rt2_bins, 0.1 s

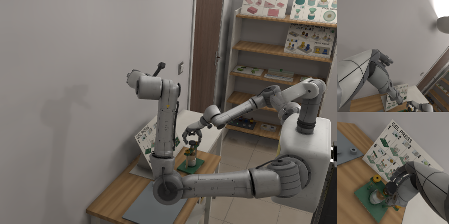R 636 -460 177, -1 -1 -100, 98 17 -1, 53, tips 13 16 134, 26 85 135, 7 86 135, -11 45 66. L 651 108 767, -4 -89 -45, -98 13 -16, 104, tips 9 10 133, 25 -112 135, 7 -113 135, -11 -113 131. Base. Camera 102 1242 1252, 34 -83 -44, -92 -39 3

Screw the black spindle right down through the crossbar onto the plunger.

0 128 128 128 127 128 151 126 128 128 128 128 128 128 128 128 128 128 128 129 128 128 128 128 128 128 0 128 128 128 128 128 128 128 128 128 128 128 128 128 128 128
